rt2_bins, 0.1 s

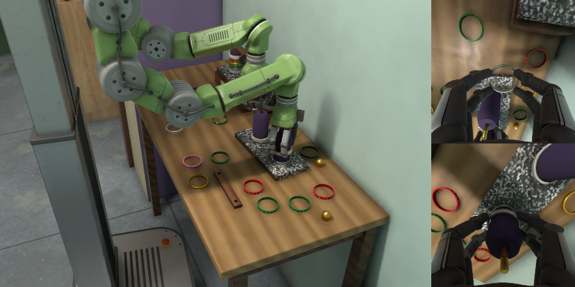R 515 -138 870, 0 0 -100, 61 80 0, 48, tips 19 -32 146, 18 32 146, -18 32 146, -18 -31 147. L 494 84 903, 1 0 -100, 97 26 1, 36, tips 19 25 145, 18 -26 145, -18 -26 146, -18 27 146. Base. Camera 108 -1111 1617, 17 80 -58, 98 -22 -2

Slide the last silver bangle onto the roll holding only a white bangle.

0 128 128 146 128 128 128 122 128 123 128 128 133 128 128 133 128 128 123 128 127 116 143 128 129 131 213 128 128 128 128 128 128 128 128 128 128 128 128 128 128 128
